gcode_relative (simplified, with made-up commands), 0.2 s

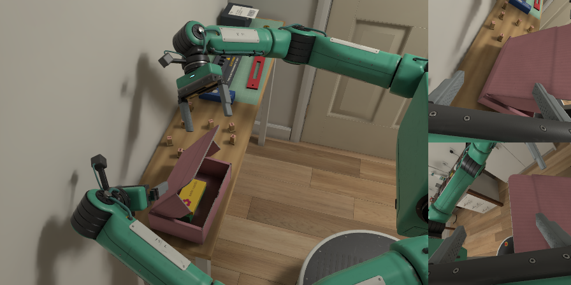R 622 72 296, -43 74 -51, 78 3 -62, 110. L 739 234 186, -3 -78 -63, -95 -17 25, 108. Base. Camera 412 739 975, 19 -65 -74, -96 -28 0

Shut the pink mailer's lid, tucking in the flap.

T1 G91 G1 X-4.7 Y18.8 Z7.3 A0.7 B7.6 C-2.4 S110.0
T2 G91 G1 X-0.4 Y-12.0 Z-3.2 A-2.0 B5.9 C3.7 S108.0
